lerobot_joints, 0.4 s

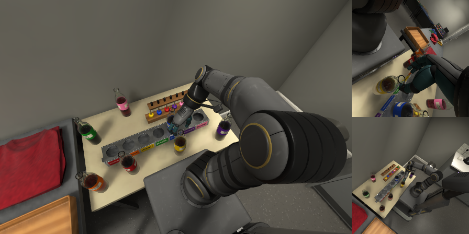R joints -13 -17 -36 136 22 78 -129, 255 -12 229, 0 -1 -100, -18 98 -1, 43, tips 13 12 104, 18 67 105, 4 67 105. Torso joints 532. Base. Camera 3 128 733, 51 -24 -83, -43 -90 0
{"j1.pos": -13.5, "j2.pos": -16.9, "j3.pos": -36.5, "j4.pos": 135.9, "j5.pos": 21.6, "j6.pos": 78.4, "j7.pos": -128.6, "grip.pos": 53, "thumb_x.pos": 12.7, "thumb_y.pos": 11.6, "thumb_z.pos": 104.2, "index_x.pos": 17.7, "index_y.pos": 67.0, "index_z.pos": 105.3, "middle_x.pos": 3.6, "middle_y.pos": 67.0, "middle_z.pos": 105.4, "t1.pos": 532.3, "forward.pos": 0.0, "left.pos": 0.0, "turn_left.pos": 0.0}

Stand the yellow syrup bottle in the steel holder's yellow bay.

{"j1.pos": -14.0, "j2.pos": -10.7, "j3.pos": -39.1, "j4.pos": 139.5, "j5.pos": 24.4, "j6.pos": 72.2, "j7.pos": -135.9, "grip.pos": 35, "thumb_x.pos": 12.7, "thumb_y.pos": 17.5, "thumb_z.pos": 104.3, "index_x.pos": 17.7, "index_y.pos": 58.7, "index_z.pos": 105.3, "middle_x.pos": 3.6, "middle_y.pos": 58.5, "middle_z.pos": 105.4, "t1.pos": 532.3, "forward.pos": -0.1, "left.pos": 0.1, "turn_left.pos": 0.0}
